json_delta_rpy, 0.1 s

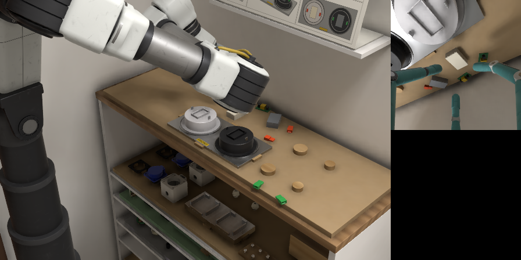R 563 -87 957, 42 -27 -87, 86 44 27, 62, tips 0 -34 200, 35 20 200, -33 19 200. Base. Camera -375 -1000 1688, 56 63 -55, 74 -67 -2

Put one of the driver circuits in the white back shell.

{"arm": {"position": {"x": 8.0, "y": 4.3, "z": -0.2}, "rotation": {"roll": -0.8, "pitch": -0.9, "yaw": 0.7}, "grip": 0.23, "thumb": {"thumb_x": 0.0, "thumb_y": 3.5, "thumb_z": 0.0}, "index": {"index_x": -3.2, "index_y": -1.8, "index_z": 0.0}, "middle": {"middle_x": 3.2, "middle_y": -1.9, "middle_z": 0.0}}}
